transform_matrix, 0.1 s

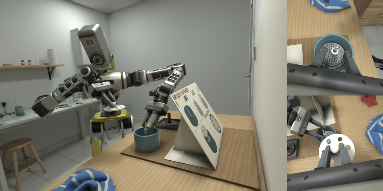R 446 60 228, 45 53 -72, 77 -64 0, 23. L 481 208 111, 35 -59 -73, -86 -51 -1, 46. Base. Camera 1194 105 375, -98 13 -16, 15 99 -9
right matrix: 0.463 0.766 0.446 0.446 0.550 -0.643 0.533 0.060 0.696 -0.002 -0.719 0.228; gripper: 0.023
left matrix: 0.366 -0.861 0.353 0.481 -0.632 -0.508 -0.585 0.208 0.683 -0.009 -0.730 0.111; gripper: 0.046
base: 0.000 0.000 0.000

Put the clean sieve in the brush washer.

right matrix: 0.464 0.765 0.446 0.449 0.549 -0.644 0.533 0.070 0.695 -0.002 -0.719 0.225; gripper: 0.000
left matrix: 0.365 -0.861 0.353 0.470 -0.632 -0.508 -0.585 0.225 0.683 -0.010 -0.730 0.143; gripper: 0.062
